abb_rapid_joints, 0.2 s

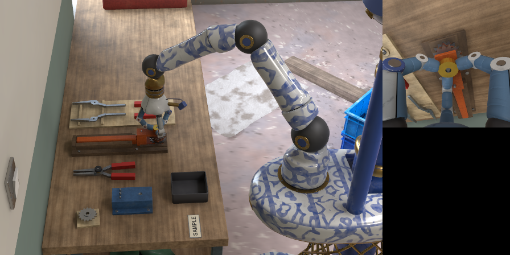R joints 40 34 19 91 -12 57 -61, 510 -222 63, -1 1 -100, 72 69 0, 22, tips 0 -19 130, 21 12 131, -12 9 130. Torso joints 503. Base. Camera 545 1408 1375, -7 -78 -62, -100 8 1
MoveAbsJ [39.7,34.2,18.7,91.0,-12.3,57.1,-61.2], vmax, fine, tool0;
g_MoveTo 21.9;
Set_thumb [0.0,-18.5,129.9];
Set_index [20.6,11.8,131.3];
Set_middle [-11.5,8.8,130.1];
Set_torso [503.0];
Set_base [0.0,0.0,0.0];

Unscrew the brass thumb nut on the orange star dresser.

MoveAbsJ [44.5,34.5,25.1,92.0,-15.9,57.6,-86.0], vmax, fine, tool0;
g_MoveTo 6.5;
Set_thumb [0.0,-6.8,122.2];
Set_index [1.2,-8.4,113.2];
Set_middle [2.7,8.1,119.2];
Set_base [-0.1,0.1,0.0];
